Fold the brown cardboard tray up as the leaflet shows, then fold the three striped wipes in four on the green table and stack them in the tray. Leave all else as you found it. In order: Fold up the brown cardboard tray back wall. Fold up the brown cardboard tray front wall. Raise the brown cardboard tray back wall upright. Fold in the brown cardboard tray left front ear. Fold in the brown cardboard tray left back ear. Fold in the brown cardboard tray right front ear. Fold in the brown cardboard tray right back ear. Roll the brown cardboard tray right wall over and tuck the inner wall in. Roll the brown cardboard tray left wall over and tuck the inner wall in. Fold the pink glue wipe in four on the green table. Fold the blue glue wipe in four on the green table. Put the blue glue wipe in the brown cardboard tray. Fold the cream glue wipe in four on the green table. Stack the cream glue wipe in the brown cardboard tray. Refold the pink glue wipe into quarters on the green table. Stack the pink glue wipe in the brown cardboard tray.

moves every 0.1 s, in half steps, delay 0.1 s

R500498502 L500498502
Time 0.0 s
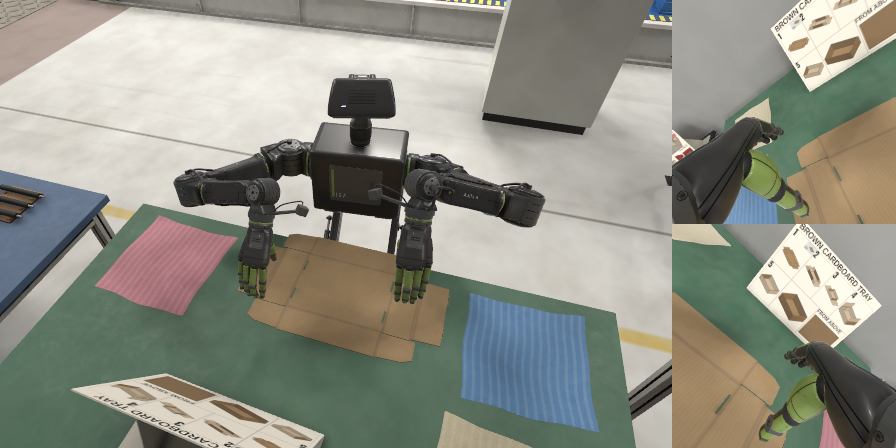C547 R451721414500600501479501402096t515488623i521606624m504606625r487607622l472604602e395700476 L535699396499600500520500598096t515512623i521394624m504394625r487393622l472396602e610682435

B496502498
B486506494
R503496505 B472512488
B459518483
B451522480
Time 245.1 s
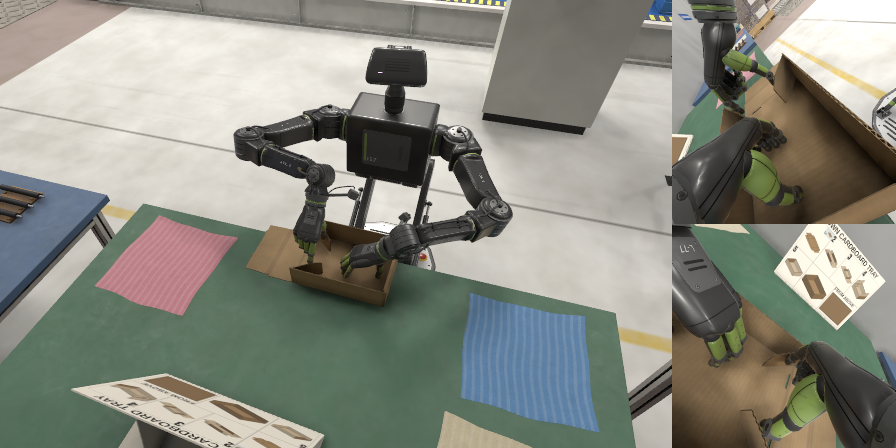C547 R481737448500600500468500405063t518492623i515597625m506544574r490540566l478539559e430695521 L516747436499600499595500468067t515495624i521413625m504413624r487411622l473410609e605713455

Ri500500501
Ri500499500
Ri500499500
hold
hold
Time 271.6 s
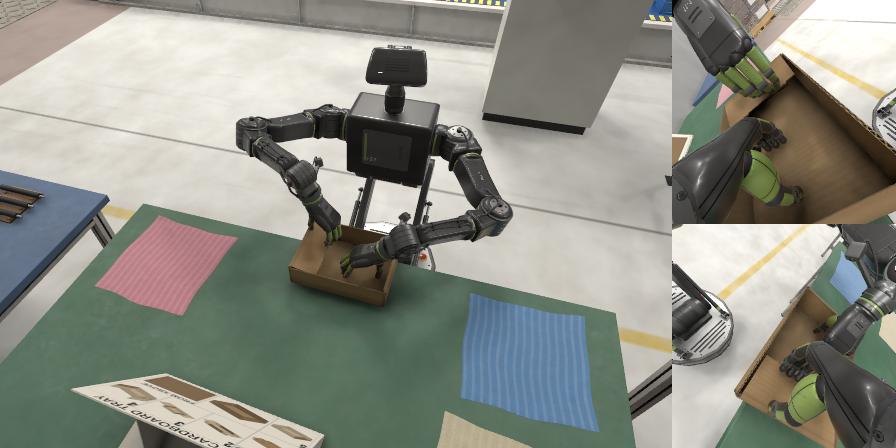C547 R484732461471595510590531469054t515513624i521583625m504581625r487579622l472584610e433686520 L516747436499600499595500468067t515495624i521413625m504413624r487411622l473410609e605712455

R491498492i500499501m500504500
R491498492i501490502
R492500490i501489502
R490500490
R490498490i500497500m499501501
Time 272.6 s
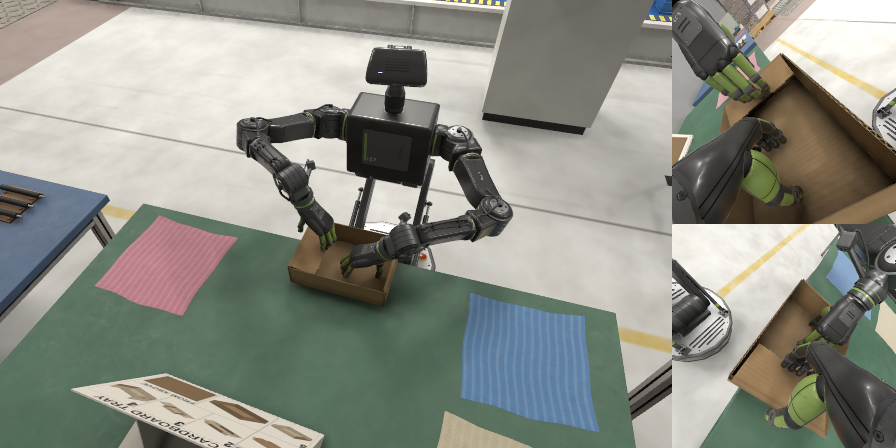C547 R479731457471595510590531469065t515507624i521586625m504588626r487587622l472588609e433686520 L516747436499600499595500468067t515495624i521413625m504413624r487411622l473410609e605712455

R490498492
R491498492
R494500490m500499500
R496500491
hold
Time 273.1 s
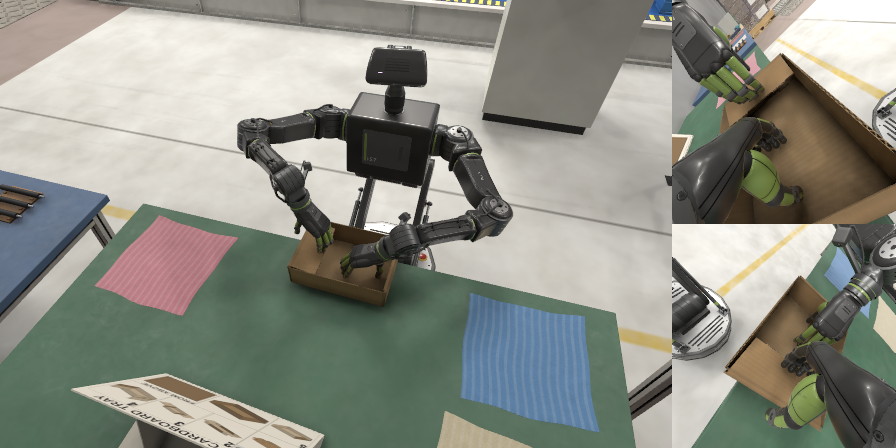C547 R477730454471595510590531469064t515507624i521586625m504586625r487587622l472588609e434686519 L516747436499600499595500468067t515495624i521413625m504413624r487411622l473410609e605712455

Rm500499500
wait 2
R498504498498500498500t500505500i500495500m500495500r500495500l500496500
R498508498499500494500
R498512500498500491500
R498516502496500489500t500509500i500495500m500497500l500499500
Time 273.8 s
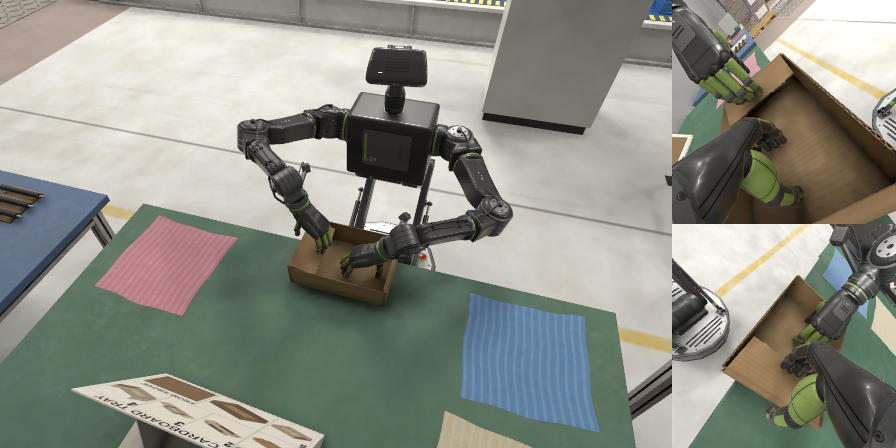C547 R477731454473596509591529469058t515510624i521583625m504583625r487584622l473585609e434687519 L516747436499600499595500468067t515495624i521413625m504413624r487411622l473410609e605712455

R494518501497500487500t501518497i500490499m500495499
R492520500497500487500t500499500i500501500m500499500
R491522502496500489500m500501500
R491528502496500489500t500493501
R489524504497500487500t500497500m500503501e482518519
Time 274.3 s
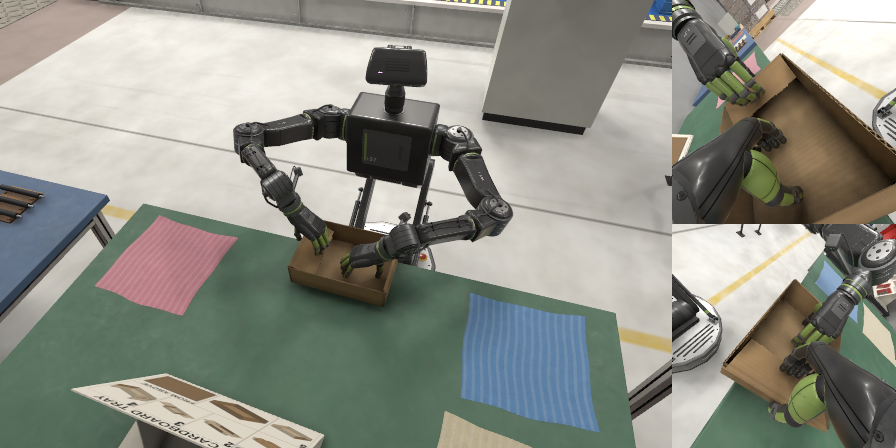C547 R476735454484599505593517468050t515515624i521580625m504579624r487582622l473584609e429693522 L516747436499600499595500468067t515495624i521413625m504413624r487411622l473410609e605712455

R487520503497500487500
R485518503497500487500t500501500m500502502
R487518505497500487500
R487516503498500489500i500499500m500500501
R489512502499500494500m500498500
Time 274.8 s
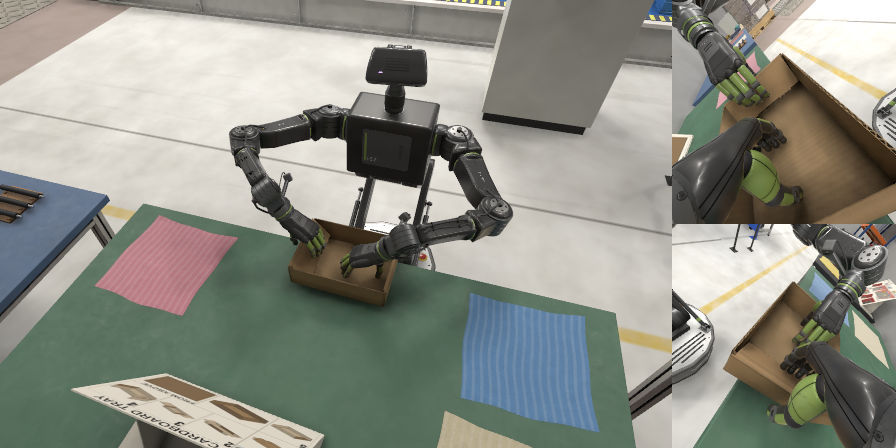C547 R473740455497600501595504468056t515512624i521582625m504584626r487582622l473584609e424698527 L516747436499600499595500468067t515495624i521413625m504413624r487411622l473410609e605712455

hold
R498504502500500500500m500497500
Ri500497501
hold
Rm500497499
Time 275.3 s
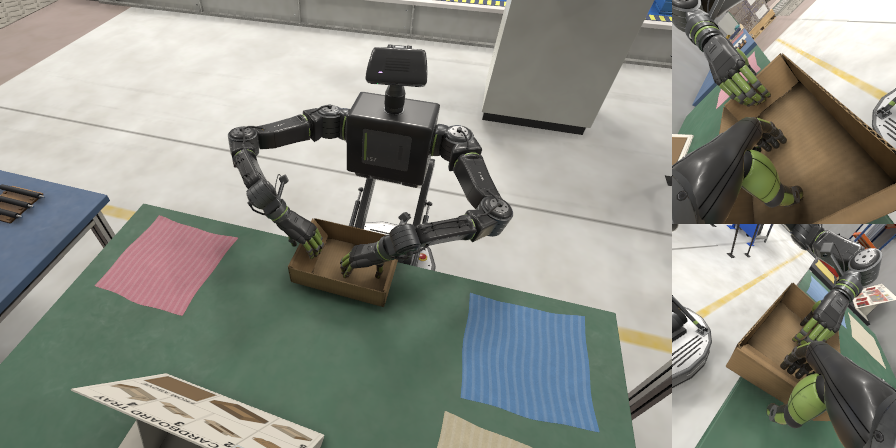C547 R472741455500600500595500468055t515512625i521582625m504583626r487582622l473584609e423700529 L516747436499600499595500468067t515495624i521413625m504413624r487411622l473410609e605712455

Rm500497499
Rt500503500i500500499r500496500l500496500
R498504500t500505500m500499500r500495500l500495500
R500506498i500501500r500495500l500495500
R500508498t500504500i500501500r500500499l500495500
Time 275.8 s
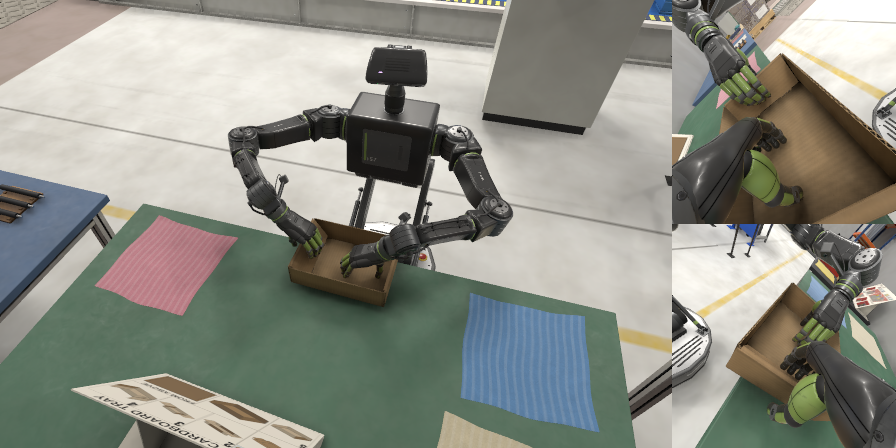C547 R472741455500600500595500468053t515515625i521582625m504582626r487580622l472581609e423700529 L516747436499600499595500468067t515495624i521413625m504413624r487411622l473410609e605712455

R498508500t500504500r500501500l500495500
R498508500t500504500r500501500l500495500
R500508500t500504500l500495500
R500508500t500504500l500495500
R498508500t500504500l500495500
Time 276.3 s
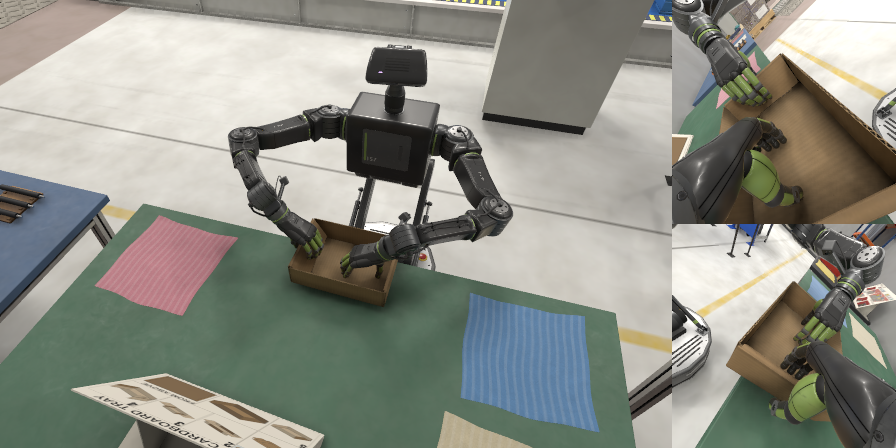C547 R473742455500600500595500468047t515521625i521583625m504582625r487580622l472573609e423701529 L516747436499600499595500468067t515495624i521413625m504413624r487411622l473410609e605712455

Rt500504500l500495500
Rt500504500l501500500
Rt499504500l500501500
Rt499504500
Rt500504500
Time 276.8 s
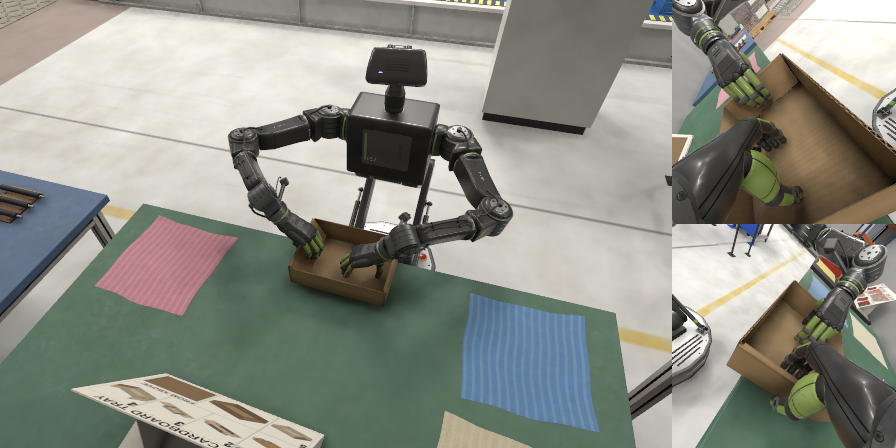C547 R473743455500600500595500468041t515526625i521583625m504582625r487580622l473571609e423701529 L516747436499600499595500468067t515495624i521413625m504413624r487411622l473410609e605712455

Rt500504500
Rt500504500
Rt500503500
Rt500504500
Rt500504500
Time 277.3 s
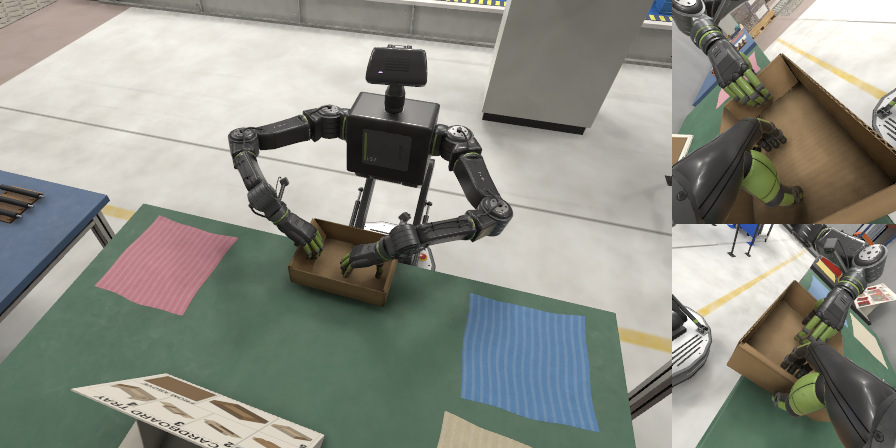C547 R473743455500600500595500468035t515532625i521583625m504582625r487580622l472571609e423701529 L516747436499600499595500468067t515495624i521413625m504413624r487411622l473410609e605712455

Rt500500499l500504500
Rt501512496i500493500m500496499r500498500l500507500
R500502498t503527488i500484498m500491498r500496500l500507500
Rt505539479i500476496m500487497r500494499
Rt505536480r500494499l500501500
Rt505534481i499483496m500491498r500495499l500497500
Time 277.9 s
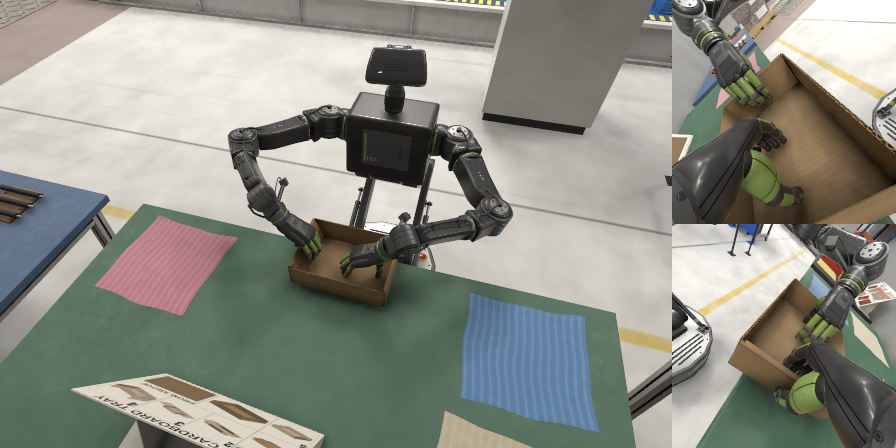C547 R471744455499600500595501468020t516540622i521574625m504575624r487576621l472578609e423701529 L516747436499600499595500468067t515496624i521414625m504414624r487411622l473410609e605712455

R509496498r500495500
R507496497499500496500
R507496497497500493500m501492498l500497500
R507496497496500491500i500483496l500498500
R507496497496500491500t504533481l500499500
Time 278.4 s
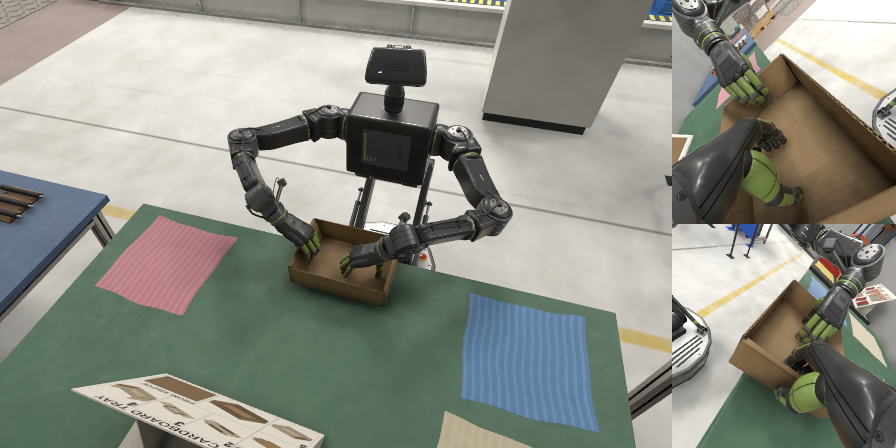C547 R471744456502600500595498468018t516541622i521574625m504574624r487574621l472575609e423702530 L516747436499600500595500468067t515496624i521414625m504414624r487411622l473410609e605712455

R507496497498500491500l500502500
R507494497498500491500m500492498
R507494497496500491500
R509494498496500491500t504531482r500498499l500499500
R509492498498500491500t504530483l500498500
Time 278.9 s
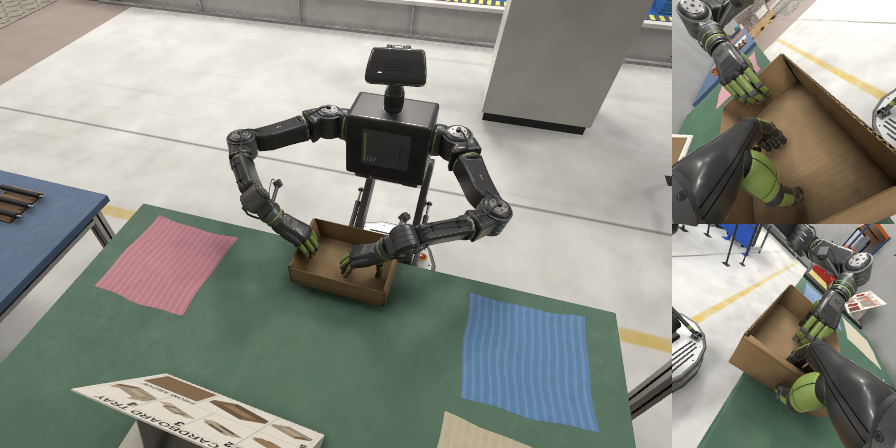C547 R471744456509600497594491468015t516543622i521572625m504573624r487573621l473576609e421705532 L516747436499600500595500468067t515496624i521414625m504414624r487411622l473410609e605712455

R509492498498500491500
R509492498496498491500r501498500l500501500
R509492498496498491500t504528484
R511490496497500493500t504527484
R511490496t503526485r500499500l500499500
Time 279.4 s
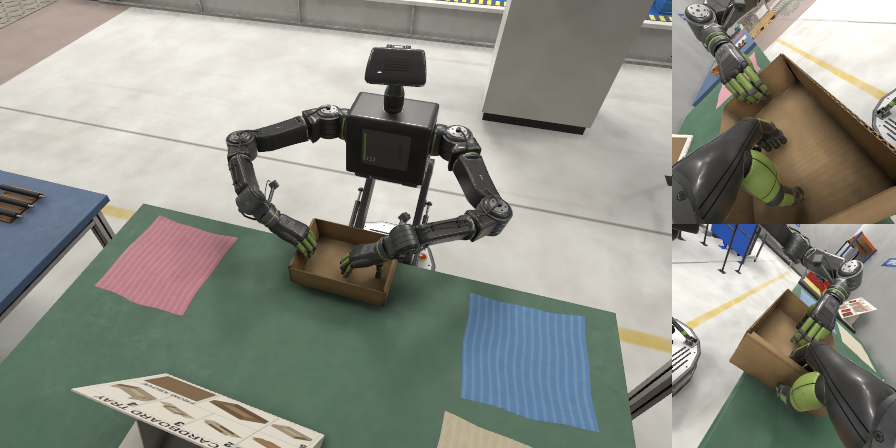C547 R470744456515599495593484468011t516545621i521571624m504571624r488572621l473575609e420707534 L516747436499600500595501468067t515496624i521414625m504414624r487411622l473410609e605712455

Rt504529484i499484495m500492498r500494498l500498500
hold
Ri499484495l500498500
Rt504529484i500486496r500498500l500498500
Rt504529483l500498500
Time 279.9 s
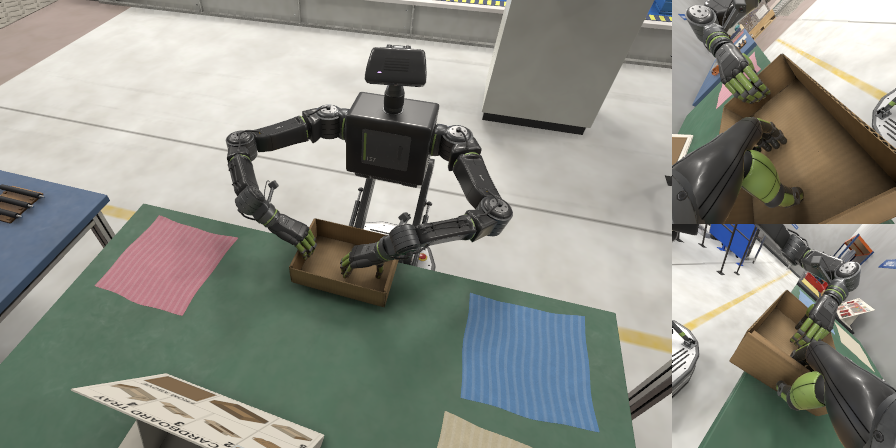C547 R470744456516599495593483468005t516547621i520567624m504567623r488568620l473574609e420707534 L516747436499600500595501468067t515497624i521415625m504414624r487411622l473410609e605712455

Rt504529483m500495499l500498500
Rr500498500l500498500
Rr500497500l500498500
R513496497500498502500l500498500
R513500497499498504500l500498500
R513502497501498506500t503529483r500497499
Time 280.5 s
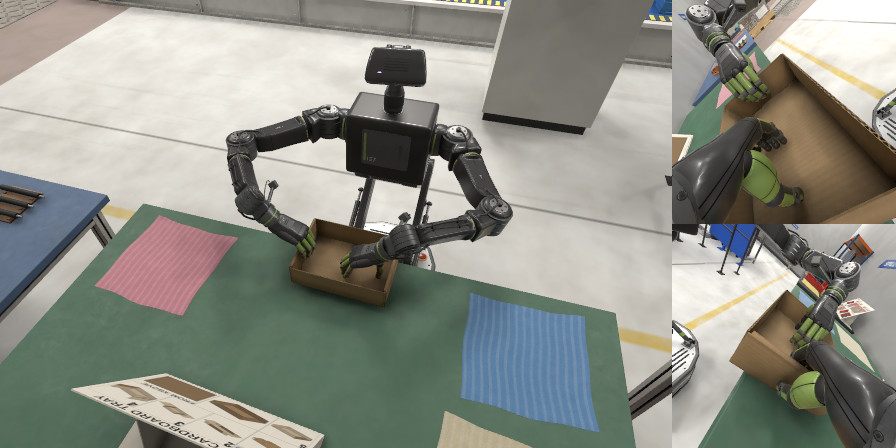C547 R470744456515599495593484468004t516547622i521566624m504567624r488567621l473570609e420707534 L516747436499600500595501468067t515497624i521415625m504414624r487411622l473410609e605712455

R515506495502500509500m501495498
R515508495502500509500
R513508497504498509500l500501500
R513510497504498509500m500495498
R513512497504500509500t503528484
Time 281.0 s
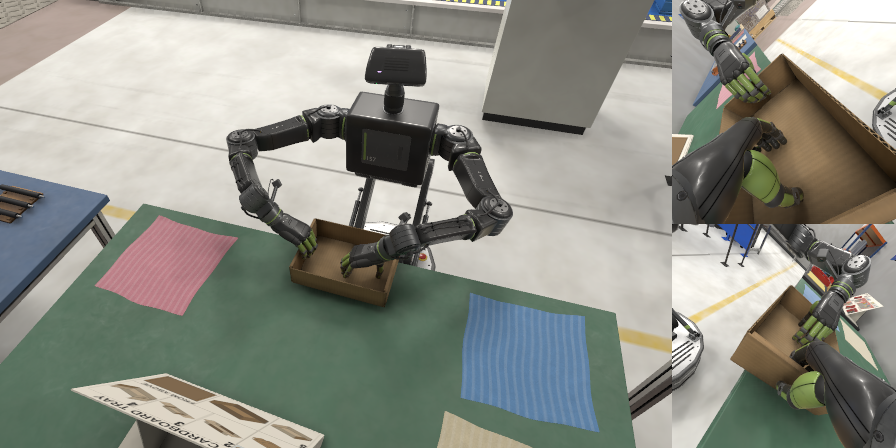C547 R470744456508600496594491468004t515547622i521566624m505566623r488567620l473569609e421705532 L516747436499600499595501468068t514497624i521415625m504414624r487411622l473410609e605712455

R513512497504500509500l500499500
R511512496504498509500t505532480i500486496r500497500
R511512496504498509500
R511514496506500510500l499500500
R511514496505500507500r500499500l499501500
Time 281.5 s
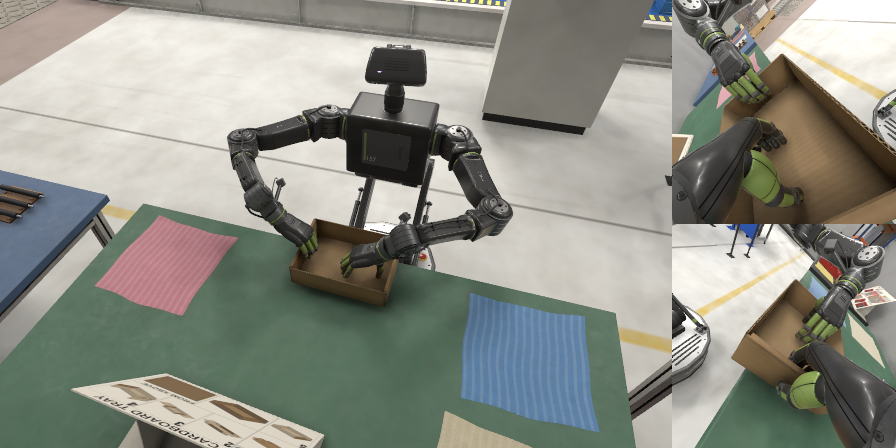C547 R470744456501600498595499468004t516547622i521565624m504566623r488566621l473569609e422703530 L516747436499600499595501468067t514497624i521415625m504414624r487411622l473410609e605712455

hold
Rt505533479l500501500
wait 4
R511508498 L504514501
R511502498 L504502501
L502490500
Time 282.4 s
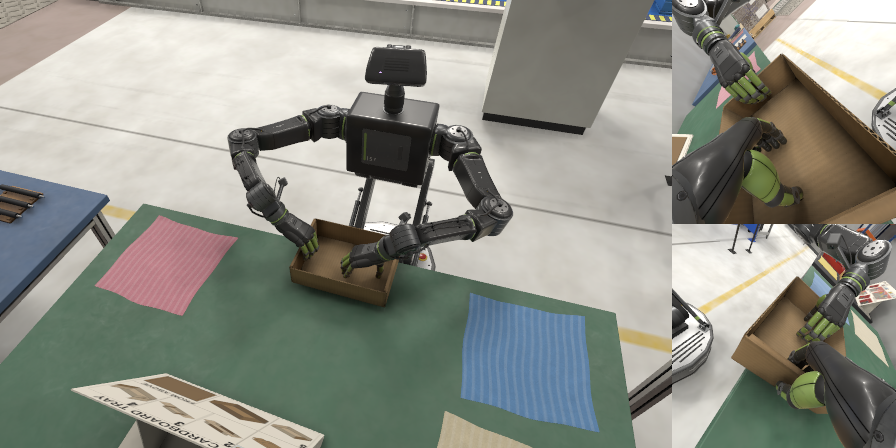C547 R471744456498600500595502468004t516547622i521565624m504566623r488566621l473570609e423702529 L516747436500600500595500468066t514495624i521415625m504414624r487411622l473410609e605712455

R509502498 L502478500
R505502497t504530480i499484494r500496499l500499500 L503458497t500501500i500499500
R504502491 L502446492
R504502482t504531480i499482494m500492498r500495499l500498500 L502438482
R504502474 L504436474
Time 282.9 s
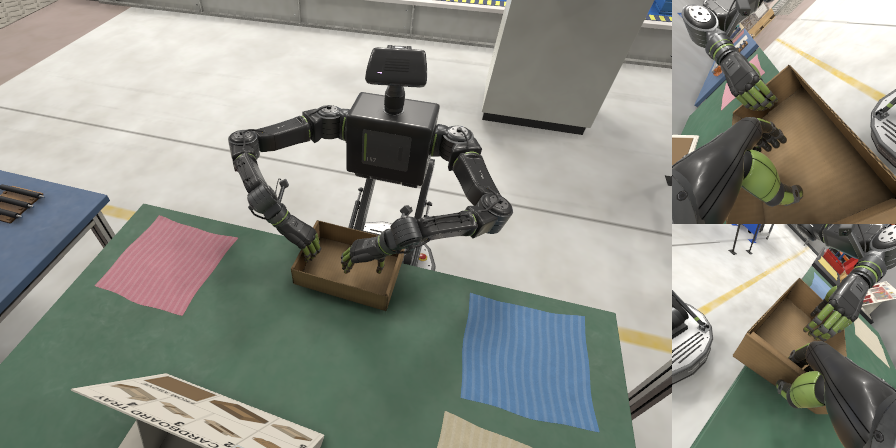C547 R472744454498600500595502468004t516549621i521567624m504567623r487567621l473569609e424702528 L516738434501600500595499468067t515494624i521412625m504412625r487411622l473410609e604708455

R503502468 L503436468
R504502464 L503442466
R505502460 L504448462
R507502459 L505454460
R506502460 L503466460
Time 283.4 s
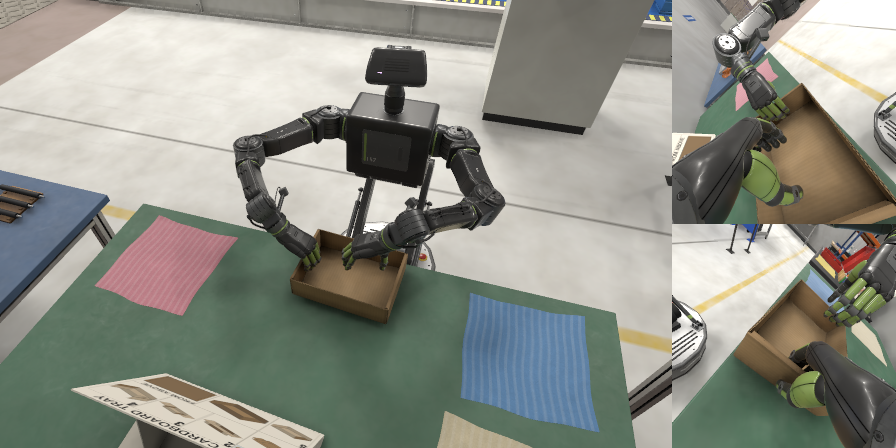C547 R472744444498600500595502468003t517549621i521567624m504567623r487566621l473568609e429702520 L517723425500600500595500468067t515495624i521412625m504412625r487411622l473410609e596700455

R505502460 L503472460
R504502462 L503482466
R505502468 L504488470
R503502476 L503492478
R503502484 L501492486
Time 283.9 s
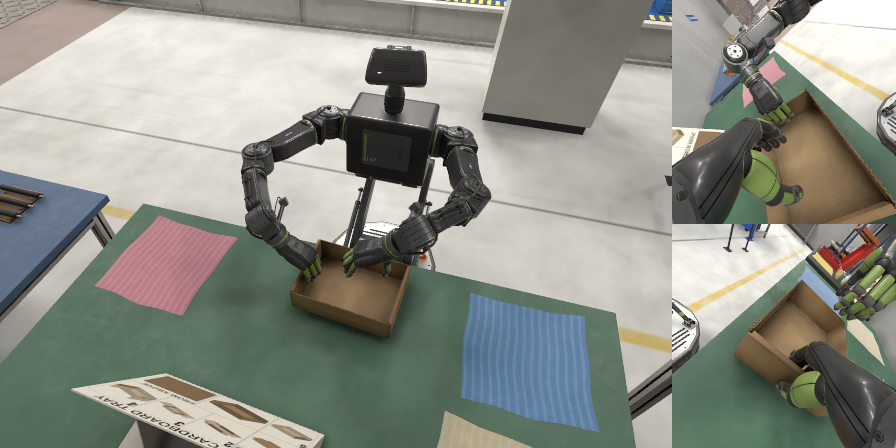C547 R473744434498600500595502468003t517549621i521567624m504567623r487566621l473568609e437703512 L518717415500600500595500468067t515495624i521412625m504412625r487411622l473410609e586694456

R502502492 L501496494
Rt503531481m500491497r501495499 L502498498
R502502500
hold
R502498502500500500500
hold
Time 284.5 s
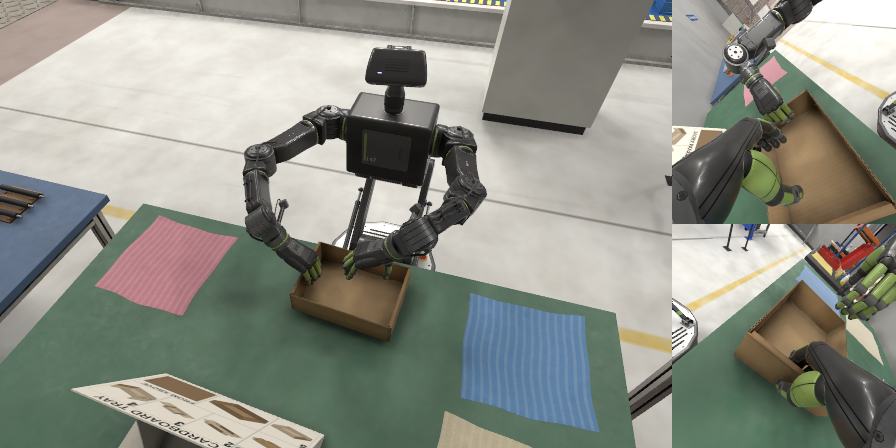C547 R473744433498600500595502468003t516549622i521567624m504567623r488566621l473568609e439703510 L518717413501600500595499468067t515495624i521412625m504412625r487411622l473410609e583693457

hold
hold
R502498502500500500500
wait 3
Rt502529482i499482494m501492497r500496499 Lt500499500i500502500m500501500r500501500l499500500
Rt501515493i500491498m500496499r500498500 L503498505500496500500t500495500i500506500m500505500r500505500l500504500
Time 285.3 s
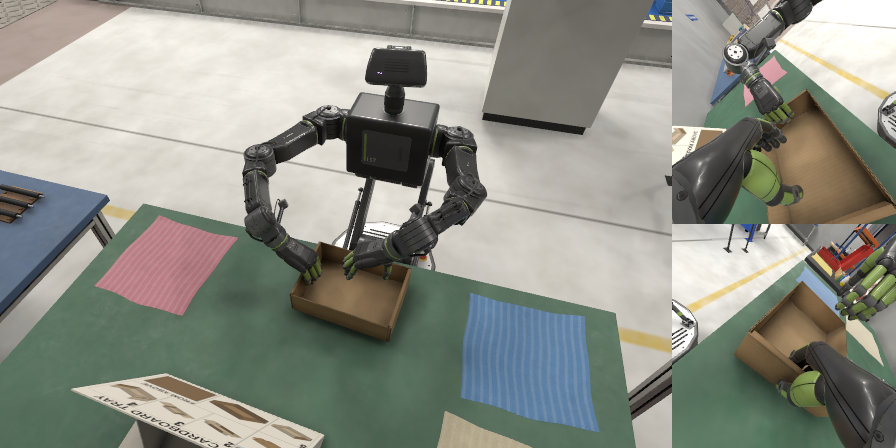C547 R473744433499600500595501469003t516549622i521568624m504567623r488566621l473568609e439703510 L518717413501600500595499468067t515495624i521412625m504412625r487411622l473410609e583693457

Rt500499500i501500500m499500500r500501500 L505498505500490500500l500504500
Rt500498500i500502500m500502500r500502500l500503500 L507500506500484500500t500495500i500506500m500505500r500505500l500502500
R502496502t500496500i500504500m500504500r500505500l500505500 L509500508500482500500t500495500m500505500r500505500l499498499
R502486500500500502500t499479501i500513501m500513501r500511500l500512500 L509500508500480500500t500499500i500501500m500500501l499500498
R500472500t499465501i500521501m500520501r500513500l500514500 L509500508500478500500t501489499i500505500m500502500l499500498
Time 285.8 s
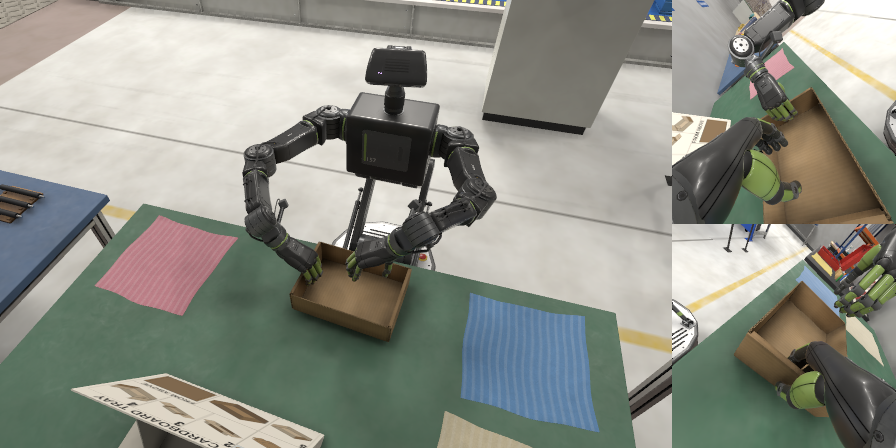C547 R473744433498600500595502469011t516545622i521571624m504570624r488570622l473572609e439703510 L519717414501600500598499480053t515488624i521420625m504419625r487418622l474418611e589694456

R502450500t499472501i500514500m500513501r500508500l500508500 L508500510500478500500t500498500i500501500l499497498
R502434502i500503500m500502501 L508500510500478500500t501491499i500505500m500504499l499500499
R502432502t499497500i500493500m500494500 L509500508500478500500t500503500i500498500m500501500
R502436502500502500500i500492500 L509500508500478500500
R503450505502510500500t500500501 L507500508500478500500
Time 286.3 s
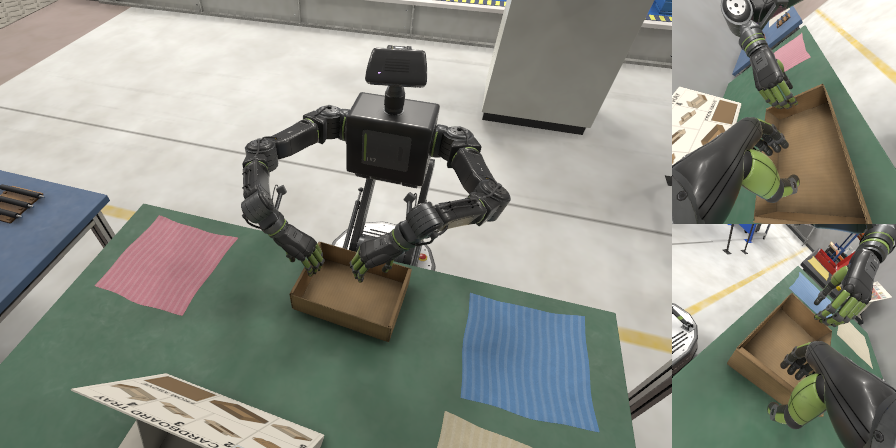C547 R473729432498600500595502469053t515514624i521583625m504581625r488580622l473582609e441697509 L521718416501600500600499501045t515482624i521423625m504421625r487419622l472418609e599696455

R502466509502518500500e491478514 L507500508500480500500
R500480510500526502500e479482522 L507498508500480500500
R500490510500530500500e477492524 L506498510500478500500
R502496511500530500500e476496526 L508500510500478500500e522492505
R502496511498530500500e477494524 L509498508500480500500
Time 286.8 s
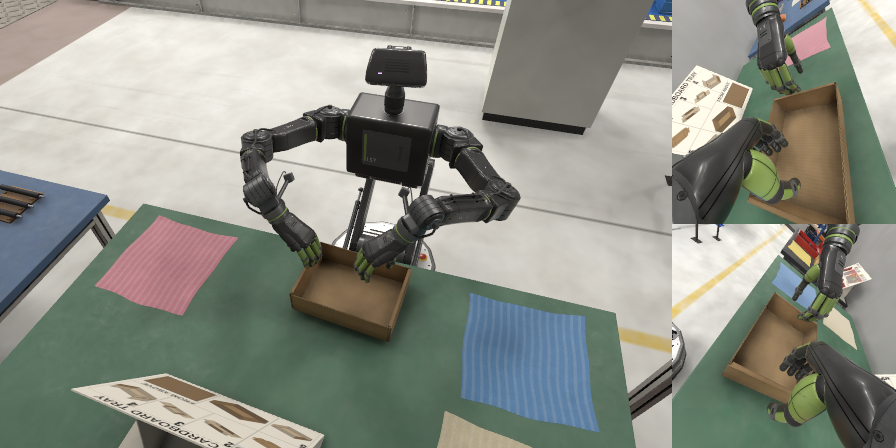C547 R473723434498600502586503449050t515514625i521579625m504580625r488580622l473582609e438692513 L523718418501600501598499521049t515485624i521421625m504421625r487419622l472418609e605696456

R502496511498530500500e479490522 L509498508500478500500
R502496511500530500500 L507500508500478500500
R502496511500530500500 L507500508500480500500
R502496511500530500500 L509500508500480500500
R502496511500530500500 L509500508498478498500
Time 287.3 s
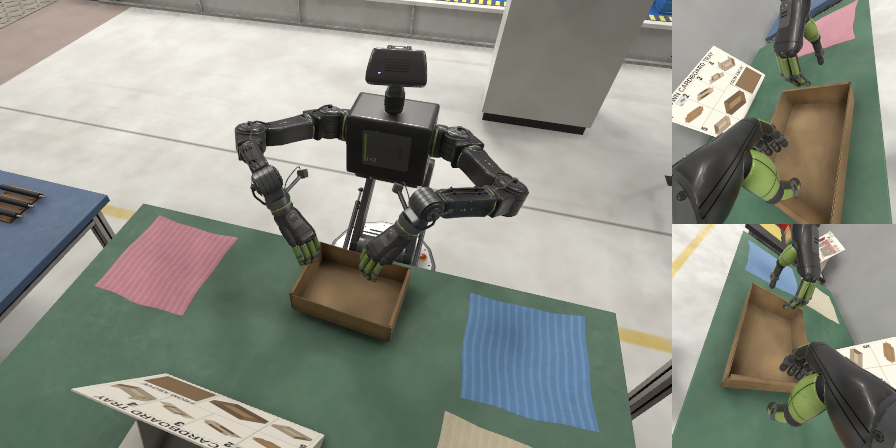C547 R474722437498600502568503427050t515514625i521579625m504580625r488580622l473582609e432689520 L524719419501600501592499540049t515485624i521421625m504421625r487419622l472418609e611694457

R502496511500530500500 L509498508500478498500
R502494511500530500500 L507500508500478500500
R502496511500530500500 L507500508500478500500
R502496511500530502500 L509500508500478500500
R502496511500530502500e499478514 L509498508500478500500
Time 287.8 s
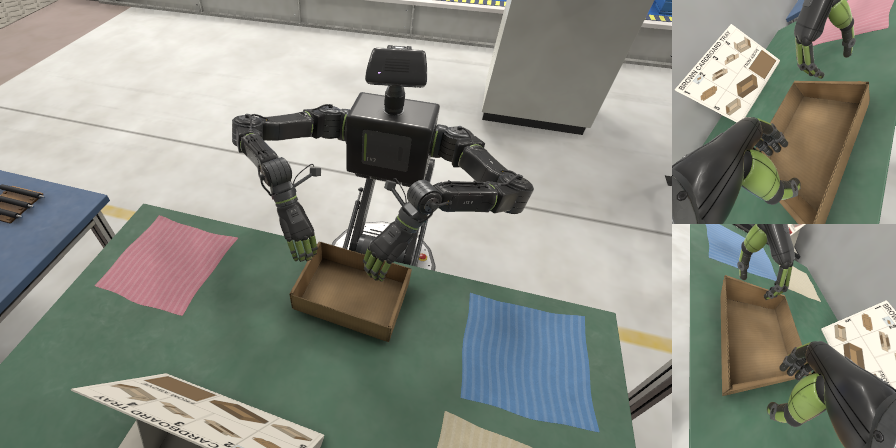C547 R474722439499600503545503411050t515514625i521579625m504580625r488580622l473582609e429686525 L526719421501600502581498558049t515485624i521421625m504421625r487419622l472418609e614693458

R502494511500530500500e501476513 L509500508500480500500
R502494511500530500500 L507500508500480498500
R502496509500530500500 L507500508500478498500
R502496509500530500500 L507498508498478500500
R502496511500530500500 L509498508498480500500
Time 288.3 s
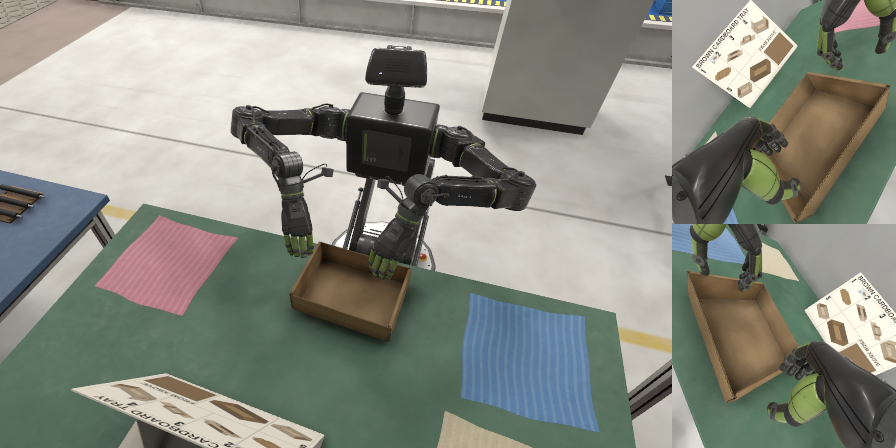C547 R474721441500600503518503402050t515514625i521579625m504580625r488580622l473582609e430680528 L528719422502600502568497574049t515485624i521421625m504421625r487419622l472418609e615691459

R502494511500530500500 L509500508500480500500
R502496511500530500500 L509500508500478500500e498488502
R502496511500530500500 L507500508500478500500e499484504
R502496509500524502500 L505498507500484500500e498490502
R501496506500518502500 L505500505500488498500
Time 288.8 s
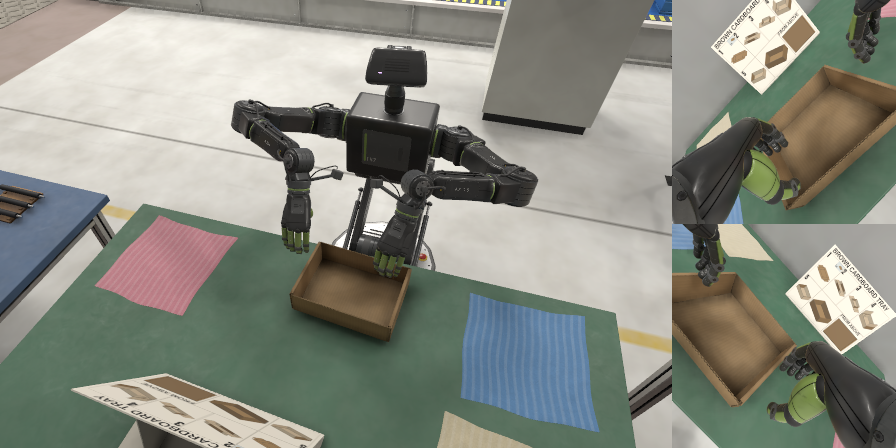C547 R475721444501600503490503401050t515514625i521579625m504580625r488580622l473582609e431676529 L530720424501600502552498585049t515485624i521421625m504421625r487419622l472418609e616688460

R501496504
R501500504500502500500
R500498502 L500498502500500500500
hold
hold
B501496500
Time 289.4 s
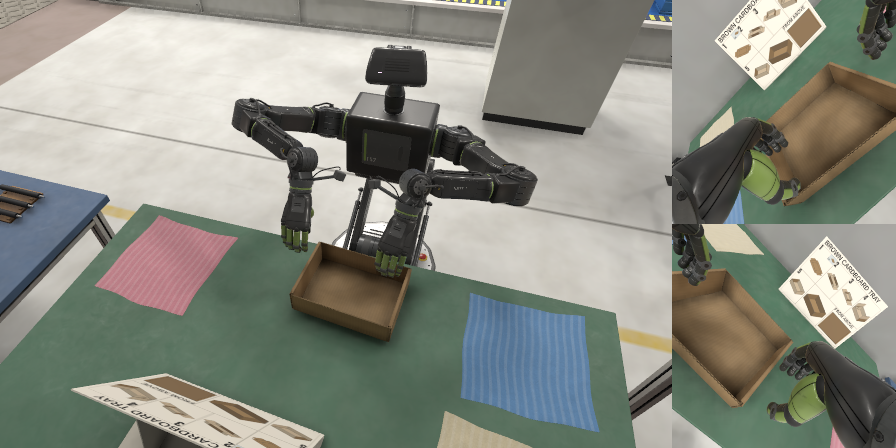C547 R475720444500600503485503401050t515514625i521579625m504580625r488580622l473582609e432674528 L531720424502600502548497587049t515485624i521421625m504421625r487419622l472418609e615688460

R502498502 B502489500
B504481499
B506473499
B508466499
B509460499
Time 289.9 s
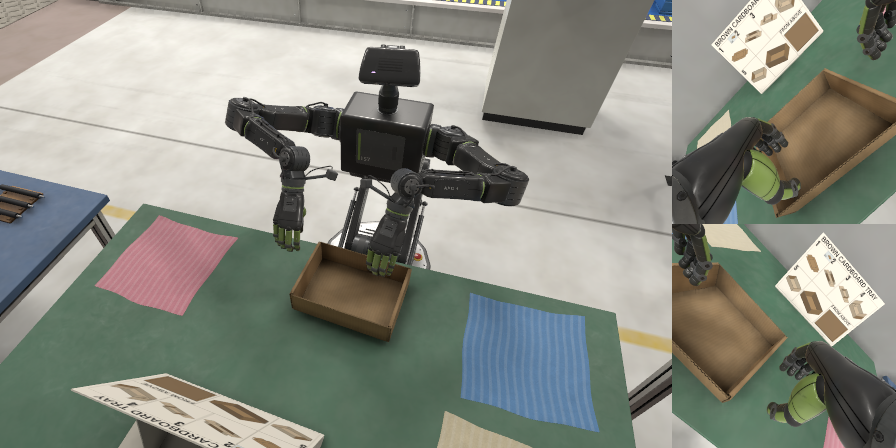C547 R468720445500600503484503401050t515514625i521579625m504580625r488580622l473582609e424675530 L523720425501600502549497587049t515485624i521421625m504421625r487419622l472418609e607688460

B510454498
B511447498
B513443498
L497496503 B514439497
B514436497
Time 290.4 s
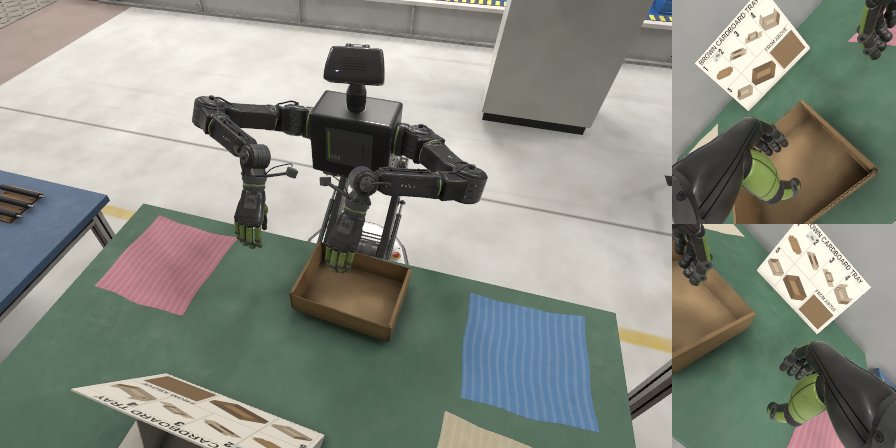C547 R440720449500600503484503401050t515514625i521579625m504580625r488580622l473582609e397675533 L495720428501600502549497587049t515485624i521421625m504421625r487419622l472418609e580688463

B514433498
B515431498
B515431497
B516431497
B515433498
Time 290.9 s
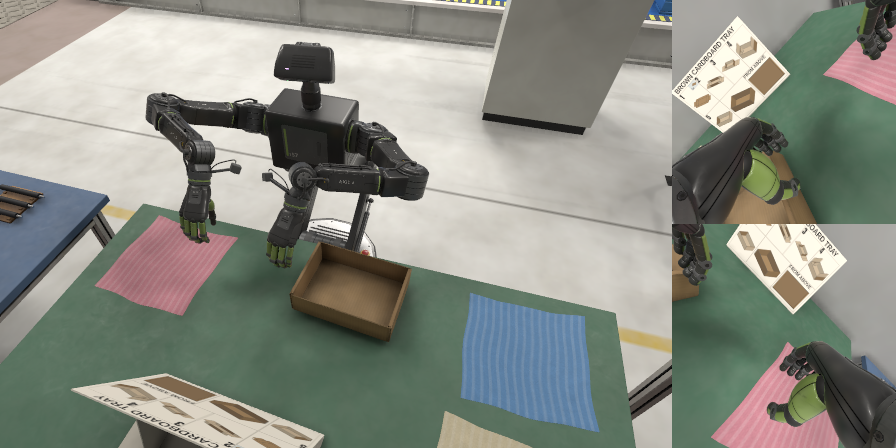C547 R401720454500600503483503402050t515514625i521579625m504580625r488580622l473582609e360674539 L457720433502600502550497587049t515485624i521421625m504421625r487419622l472418609e542688467

B514434498
B514437497
B513442497
B512446498
B511450499
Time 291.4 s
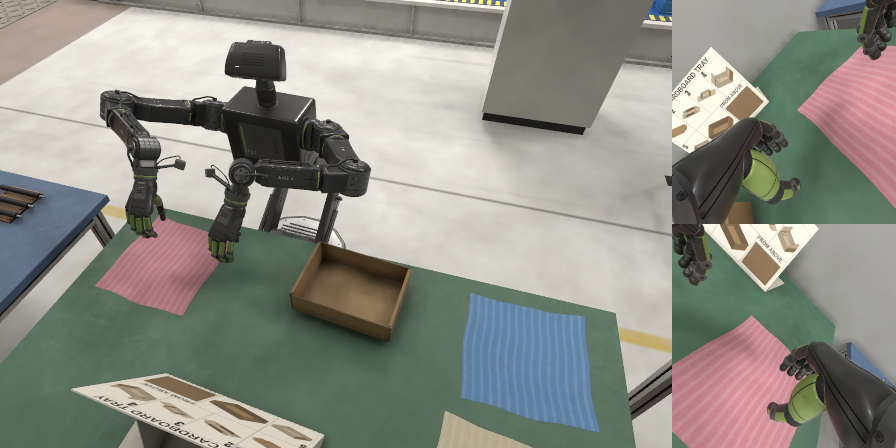C547 R364720460501600503482503402050t515514625i521579625m504580625r488580622l473582609e324674545 L419720438502600502551497586049t515485624i521421625m504421625r487419622l472418609e506688471

B510456499
B508463499
B506470499
B505477499
B504485499
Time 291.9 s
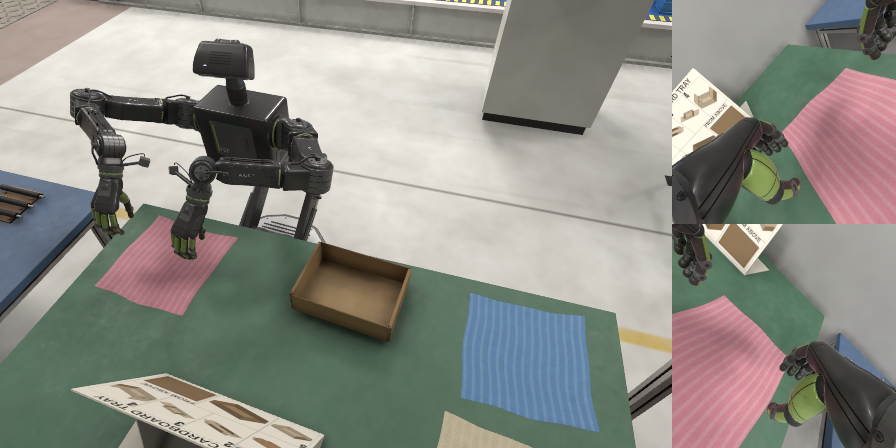C547 R341720463501600503481503402050t515514625i521579625m504580625r488580622l473582609e301674549 L396720441502600502551497586049t515485624i521421625m504421625r487419622l472418609e482688474

B502493499
hold
hold
hold
hold
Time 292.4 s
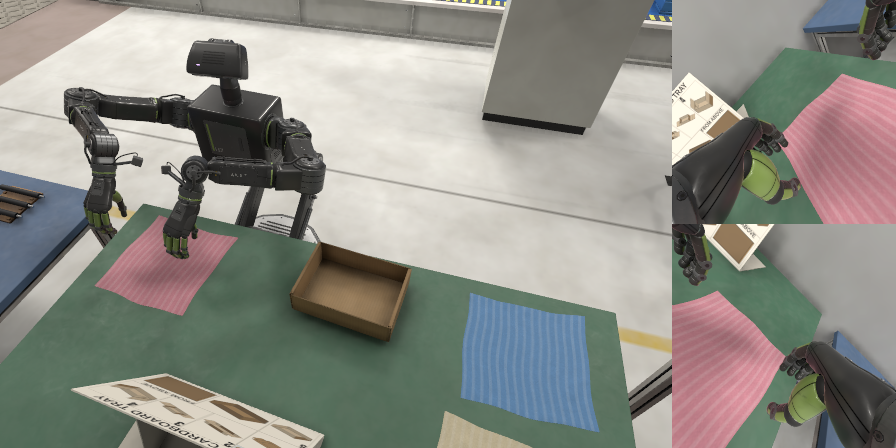C547 R337720464500600503481503402050t515514625i521579625m504580625r488580622l473582609e297674549 L392720442502600502551497586049t515485624i521421625m504421625r487419622l472418609e478688474

R500512500 L500512502
R502526500 L504526501
R504544499500502500500 L508544500500498500500
R505556497 L511554498
R507562497 L511560498500498500500
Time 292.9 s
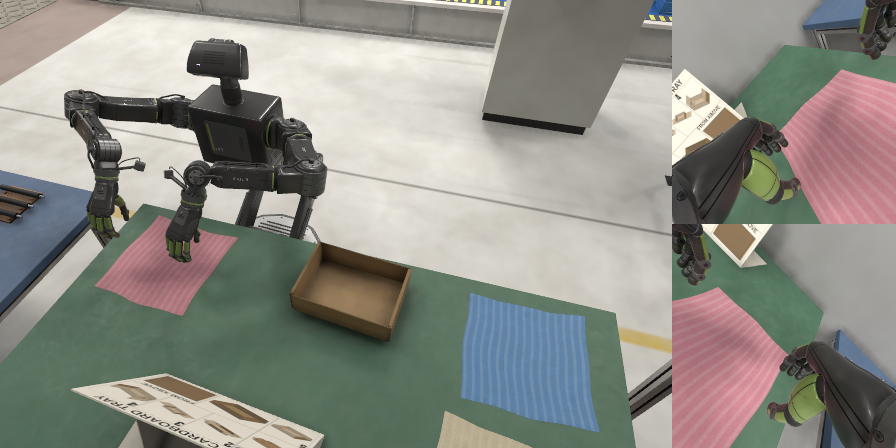C547 R337726463500600503481503402050t515514625i521579625m504580625r488580622l473582609e296677548 L393725442502600502551497586049t515485624i521421625m504421625r487419622l472418609e479690474

R507560497498502500500e499520487 L509560498
R506560499e501518488 L508560500500498500500
R506558499 L508558500
R504548499500502500500 L508546500
R502532498 L506532499500498502500
